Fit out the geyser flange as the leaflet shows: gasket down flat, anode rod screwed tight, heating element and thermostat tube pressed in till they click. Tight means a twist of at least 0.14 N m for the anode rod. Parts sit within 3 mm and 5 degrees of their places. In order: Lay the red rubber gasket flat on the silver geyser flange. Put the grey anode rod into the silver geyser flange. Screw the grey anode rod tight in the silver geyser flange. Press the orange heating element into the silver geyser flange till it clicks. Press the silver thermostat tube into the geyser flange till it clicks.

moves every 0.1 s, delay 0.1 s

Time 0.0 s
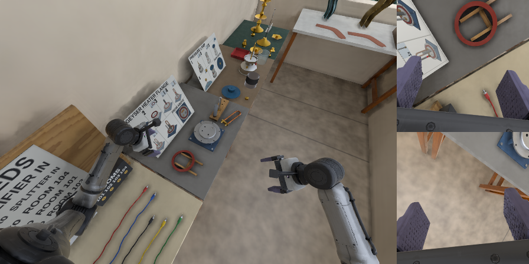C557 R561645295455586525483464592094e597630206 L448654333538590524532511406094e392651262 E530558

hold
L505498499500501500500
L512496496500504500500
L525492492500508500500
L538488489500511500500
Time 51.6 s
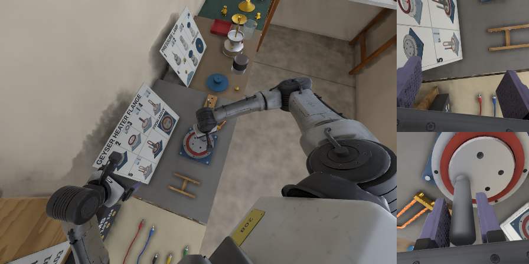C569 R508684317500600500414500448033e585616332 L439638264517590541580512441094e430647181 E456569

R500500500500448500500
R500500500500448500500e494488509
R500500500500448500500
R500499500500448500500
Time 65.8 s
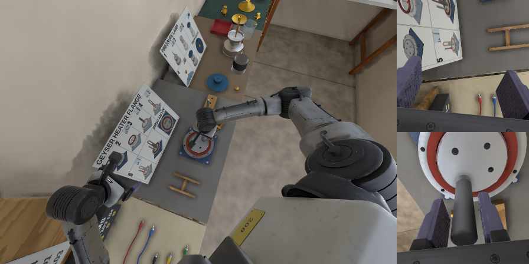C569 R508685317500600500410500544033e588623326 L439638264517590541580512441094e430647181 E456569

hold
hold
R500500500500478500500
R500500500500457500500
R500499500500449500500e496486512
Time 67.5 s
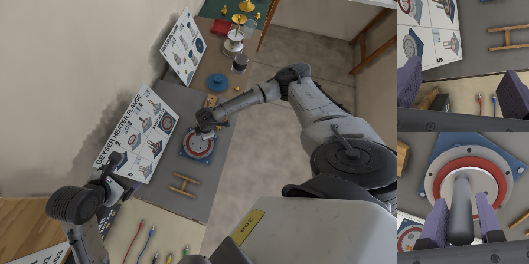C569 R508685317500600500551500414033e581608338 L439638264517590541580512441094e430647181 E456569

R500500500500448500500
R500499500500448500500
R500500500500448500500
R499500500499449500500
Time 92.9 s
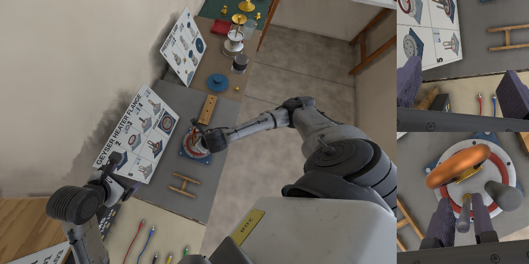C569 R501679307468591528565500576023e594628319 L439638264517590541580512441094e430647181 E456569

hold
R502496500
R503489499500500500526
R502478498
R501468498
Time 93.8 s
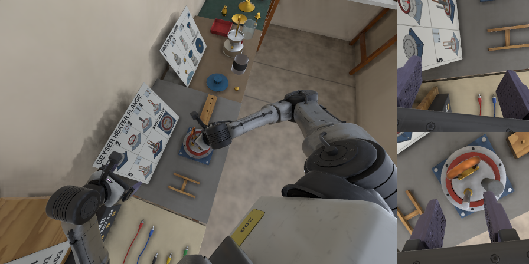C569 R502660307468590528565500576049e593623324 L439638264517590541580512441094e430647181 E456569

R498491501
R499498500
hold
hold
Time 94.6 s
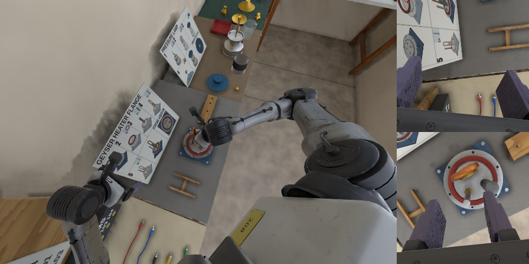C569 R501657308468591528565500576049e592623324 L439638264517590541580512441094e430647181 E456569

hold
hold
hold
hold
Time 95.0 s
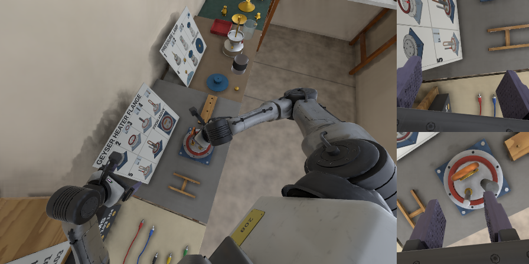C569 R501657308468591528565500576049e592623324 L439638264517590541580512441094e430647181 E456569

done
